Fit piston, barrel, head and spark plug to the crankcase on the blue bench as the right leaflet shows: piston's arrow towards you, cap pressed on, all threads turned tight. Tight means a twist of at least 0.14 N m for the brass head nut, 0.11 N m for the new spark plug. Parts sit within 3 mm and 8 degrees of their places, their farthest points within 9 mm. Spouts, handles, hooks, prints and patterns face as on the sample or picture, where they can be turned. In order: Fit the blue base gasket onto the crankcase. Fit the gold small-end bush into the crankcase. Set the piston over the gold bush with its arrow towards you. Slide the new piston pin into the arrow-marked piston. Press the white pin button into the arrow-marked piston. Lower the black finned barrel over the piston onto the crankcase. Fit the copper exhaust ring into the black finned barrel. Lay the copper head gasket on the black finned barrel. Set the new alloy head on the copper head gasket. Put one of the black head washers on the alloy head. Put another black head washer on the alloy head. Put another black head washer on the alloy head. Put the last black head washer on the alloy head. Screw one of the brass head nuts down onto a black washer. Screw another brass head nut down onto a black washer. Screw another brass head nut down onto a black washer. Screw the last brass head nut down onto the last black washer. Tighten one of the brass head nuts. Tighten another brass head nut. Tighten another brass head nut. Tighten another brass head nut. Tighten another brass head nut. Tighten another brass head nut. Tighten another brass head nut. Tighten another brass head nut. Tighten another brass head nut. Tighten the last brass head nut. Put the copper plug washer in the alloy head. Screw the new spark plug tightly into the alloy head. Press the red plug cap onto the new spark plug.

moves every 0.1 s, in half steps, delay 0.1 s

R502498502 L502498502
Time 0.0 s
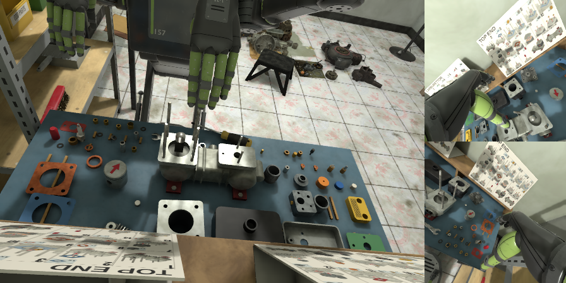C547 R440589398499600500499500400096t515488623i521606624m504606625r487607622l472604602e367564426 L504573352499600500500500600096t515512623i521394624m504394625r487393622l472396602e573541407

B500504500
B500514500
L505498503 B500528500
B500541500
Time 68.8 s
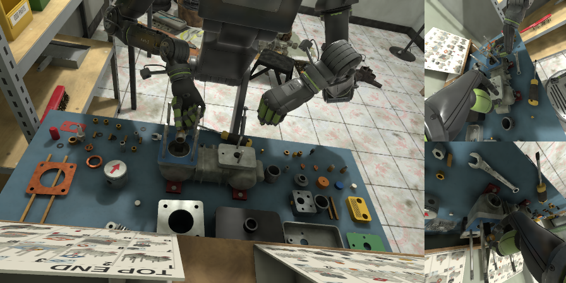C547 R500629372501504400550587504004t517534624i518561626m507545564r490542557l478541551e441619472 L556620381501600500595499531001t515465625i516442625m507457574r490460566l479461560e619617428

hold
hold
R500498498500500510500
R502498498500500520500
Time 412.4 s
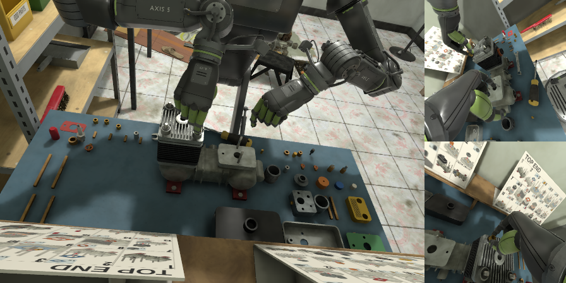C547 R509607358502600495478496403000t515537624i516559625m507545562r490543556l478542550e438570400 L556620380500600501595500531039t515490624i515416625m507457574r490460566l479461560e640597420

Rt503513495i502486495
R500498502500492500500t501505499i501495499
R500498502502456502500t500499500i500501500e460486524
R498498500502418502500t500497500i500503500
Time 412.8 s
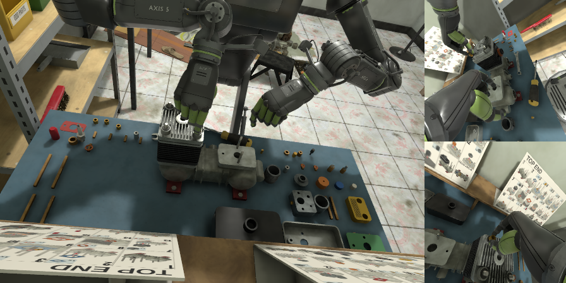C547 R509607358502600496485496401002t515536624i516560626m507545562r490543556l478542550e438570401 L556620380500600501595500531039t515490624i515416625m507457574r490460566l479461560e640597420

R498498500500400500500t500495500i500504500
R498498500500396500500t500494500i500504500m500500502r500499502l500499501e446464545
R500496500500406500500m500499507r500498506l501498505e463448528
R500494498500418498500t500498500m500499505r500498504l500498504e482452512
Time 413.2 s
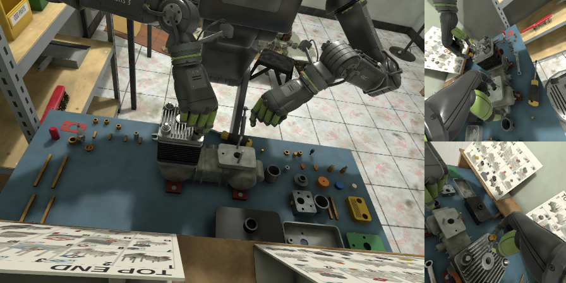C547 R509608358502600499562498421010t515530624i516565626m507544565r490542558l478541552e424561411 L555620380500600501595499531039t515490624i515416625m507457574r490460566l479461560e640598420

R502494498500422498500i499499500m499499507r500497504l501499506
R502496500500424500500m499500505r500498504
R502496500500422500500m500500505l501500504
R500498502500416500500m500500502r500500502l500500502
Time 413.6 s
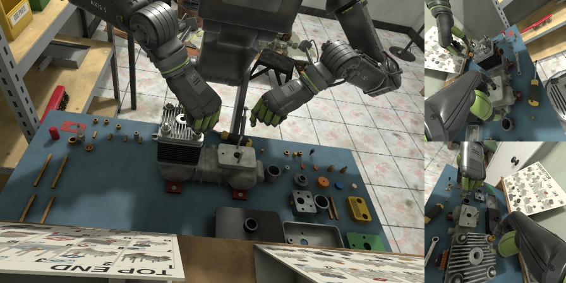C547 R509607358502600501595498469010t515529624i515565626m506543572r490539564l479539558e425559409 L555620380500600501595499531039t515490624i515416625m507457574r490460566l479461560e640598420

R502498502498408500500m500500502r500500502
R505498503498400502500r500501501
R505498503498396502500r500501501e574504443
R503498504498396500500r500501501
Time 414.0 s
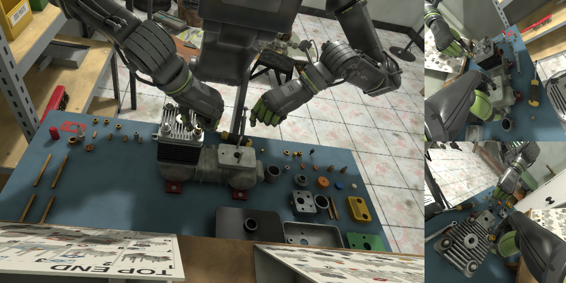C547 R509607358501600501595498531010t515529624i515565626m506543574r490540565l478539559e433562402 L555620380500600501595499531039t515490624i515416625m507457574r490460566l479461560e640598420

R502496502498396500500
R501496504498396502500e589486454
R501498504496396503500e588474458
R500498502498420500500e566472473
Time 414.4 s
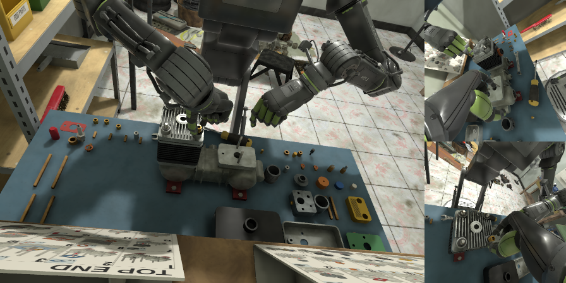C547 R510607358501600501536499593010t515529624i515565626m506543574r490540566l478539559e456559389 L556620380500600501595499531039t515490624i515416625m507457574r490460566l479461560e640598420

R498496502498460502500
R496498501498490502500
hold
hold
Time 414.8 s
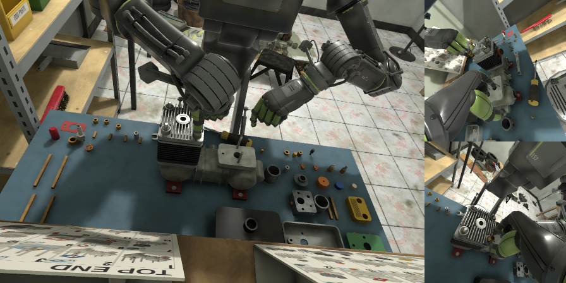C547 R509607358501600500519499598010t515529624i515565626m506543574r490540566l479539559e460557388 L556620380500600501595500531039t515490624i515416625m507457574r490460566l479461560e640597420

Rt500505500i501493500
hold
Rt500505500i501493500
Rt500504500i500498499
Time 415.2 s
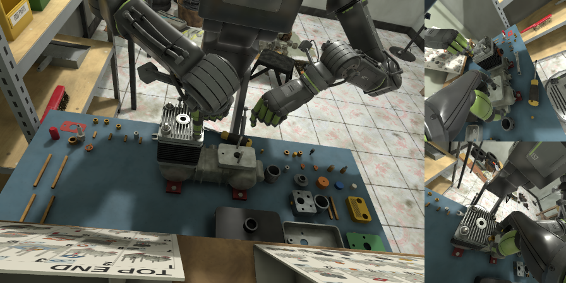C547 R510607358500600500520500598003t515534624i516560626m506543574r490540566l478539559e460557388 L556620380500600501595500531039t515490624i515416625m507457574r490460566l479461560e640597420

R498498502t500502500
Rt501506498i502490497m500500499r500500499
Rt502512496i503484495m500500497r500500497l500500497
R498498502500506500500t502516494i504479493l501500497
R498498502500544500500m500500497r500500497
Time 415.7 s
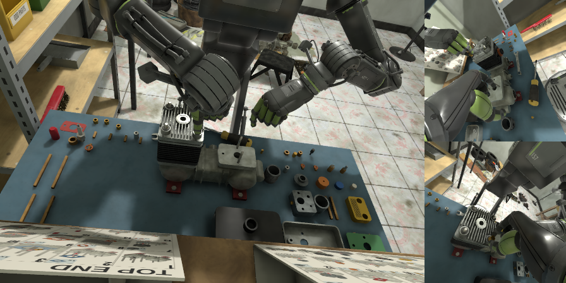C547 R510607358500600500520500598001t515535624i517558626m506544572r490540564l478539558e460557388 L556620380500600501595500531039t515490624i515416625m507457574r490460566l479461560e640597420

R498498502500582500500i501481492m500500497r500500497l501501498e434508527
R494498503500600500500t503516494m500500497l501500498
R496498501498606498500t505517494m500500497r500500497l500500498e411504546
R498498500498606498500
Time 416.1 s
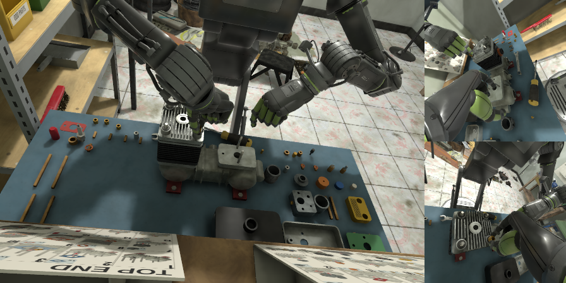C547 R510607358500600500572500569000t513535624i516557626m506544569r490540561l479540555e443558395 L556620380500600501595500531039t515490624i515416625m507457574r490460566l479461560e640598420

R498498500500604498500i503482493m500500497r500501497l500500498e421490554
R498498500500604498500
R496498503500600500500m500500497r500501498l500501498e446472545
R496498503500590498500
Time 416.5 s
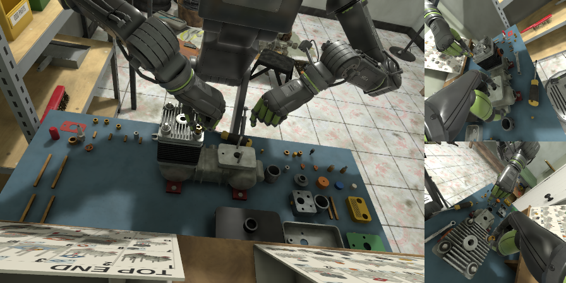C547 R510607358500600500600500508001t515535624i516557626m506544566r490541558l479540553e431556403 L556620380500600501595500531039t515490624i515416625m507457574r490460566l479461560e640597420

R498498502500578498500e474468525
R499498504500574500500t503516494m500501498r499501499l500501499
R499500504500574500500e491504508
R499500504500574500500e498538502 Le500506498
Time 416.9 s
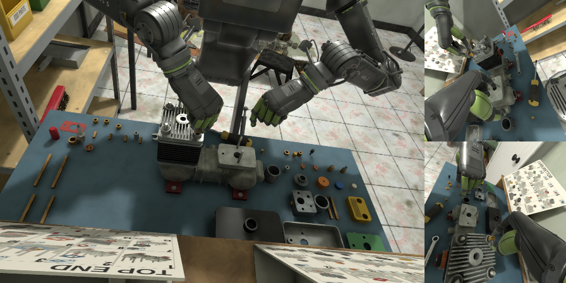C547 R509607358500600501582500442001t515535624i516557626m507545563r490542557l478541551e424551409 L556620380500600501595499531039t515490624i515416625m507457574r490460566l479461560e640598420

R499498504500578500500e511554492
R499500504500590502500e526548477
R499500504498600502500
R501498504498606502500e563516445
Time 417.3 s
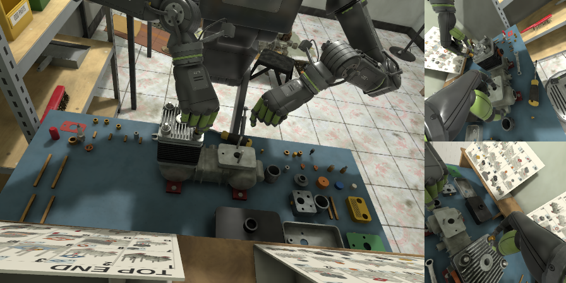C547 R509607357501600501531500405001t515535624i516558626m507545563r490542556l478542551e429560405 L555620380500600501595499531039t515490624i515416625m507457574r490460566l479461560e640598420

R501498504500594500500e565500446
R501498504500554502500
hold
hold
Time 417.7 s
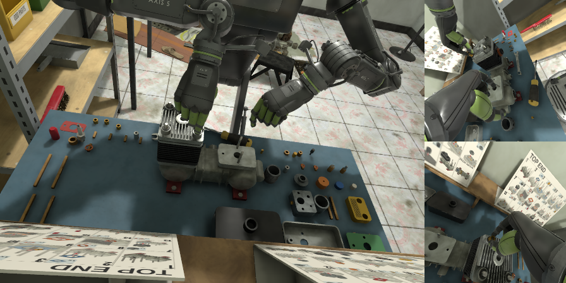C547 R509607358500600500479500402001t515535624i516557626m507545563r490542556l478542551e438560398 L556620380500600501595499531039t515490624i515416625m507457574r490460566l479461560e640598420

R499498504500500500500t502514495i503483493r500501499
R501498504500494500500t501507498i501492498
R501498504500456500500t500499500i500501500r500499500
R499498504500418500500t500497500i500502500r500499501
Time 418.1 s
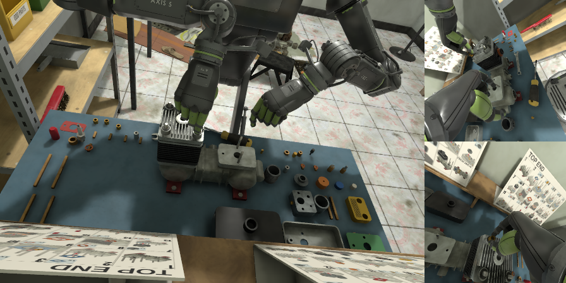C547 R509607358500600500480500402002t515535624i516558626m507545563r490543556l478542551e438560398 L555620380500600501595499531039t515490624i515416625m507457574r490460566l479461560e640598420

R498498502500402500500t500495500i500504499e441486550
R498498502500402500500t500494500i500506499m500500502r500500503l500499501
R500498502500410498500t500497500i499505499m500499507r500499504l501498505e465464531
R500498500500420498500i499503499m500499505r500499507l500499504e484452513
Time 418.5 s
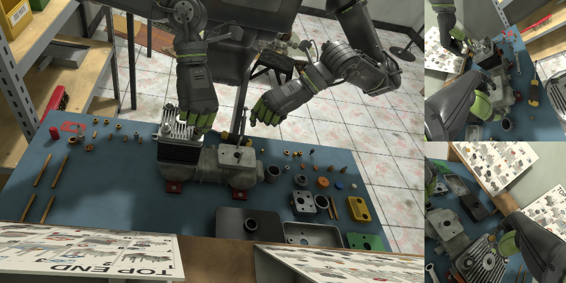C547 R509607358499600500553501415011t515529624i516564625m507545564r490541558l478541552e425555409 L555620381500600501595499531039t515490624i515416625m507457574r490460566l479461560e640598420

R500496498500426498500i500499500m500498505l500499503
R500496500500428498500m500498504r500500504l500500502
R500498500498426500500
R502498502498422500500m500500502r500500502l501500502
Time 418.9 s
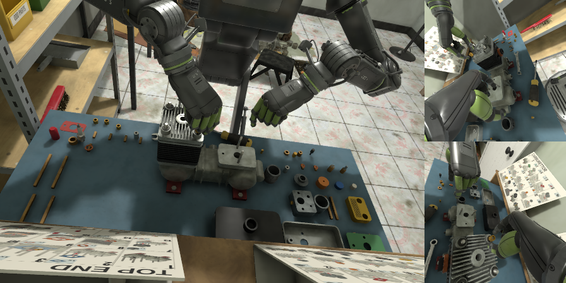C547 R509607358500600501587500451010t515529624i515565625m507542570r490540564l478540556e424552409 L556620380500600501595499531039t515490624i515416625m507457574r490460566l479461560e640598420

R502498502500414500500m500501502
R503498504500408500500l500500502e547518458
R503498504500402500500
R502498502500398500500m499501501l500500501
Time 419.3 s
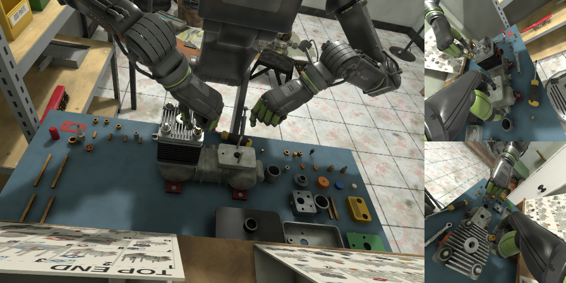C547 R509607358500600500598500521010t515529624i515565625m507543573r490540566l478540559e435557400 L555620380500600501595499531039t515490624i515416625m507457574r490460566l479461560e640598420

R503498504500396500500e585502445
R501498504498396500500m500501501
R500496502498396500500
R500498502500406502500e585490465
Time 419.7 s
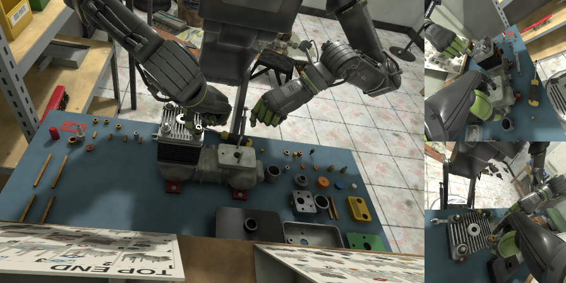C547 R510607358502600500554499584010t515529624i515565625m506543574r490540566l478539559e453558390 L556620380500600501595499531039t515490624i515416625m507457574r490460566l479461560e640598420

R498498502498444502500
R498498502498482502500
hold
hold
